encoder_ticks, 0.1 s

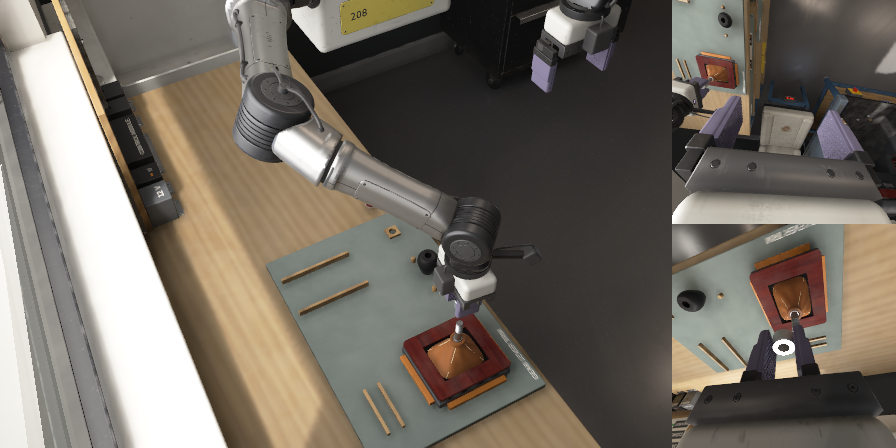R joints 93 24 -115 70 -79 69 -40, 635 -169 178, 0 0 -100, 99 -11 0, 24. L joints 107 29 -88 99 106 -98 72, 497 92 443, 0 0 -100, 0 100 0, 94. Torso joints 464. Camera 1130 -570 1096, -61 24 -75, 44 90 -7
3102,2317,740,2846,1151,2828,1597,24,3266,2377,1049,3176,3260,936,2864,94,464

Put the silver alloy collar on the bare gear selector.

3091,2310,747,2803,1153,2835,1505,14,3266,2377,1049,3177,3260,936,2864,94,464
